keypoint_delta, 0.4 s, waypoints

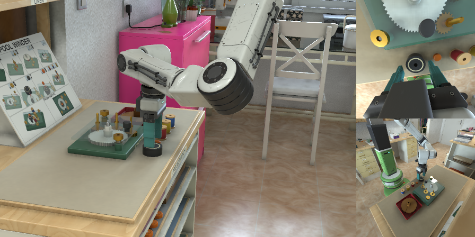R -53 496 1309, 0 100 0, 21 0 98, 66. Base. Camera 554, 1 32 95, 100 -3 0

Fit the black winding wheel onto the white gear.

R500530501 B500500500
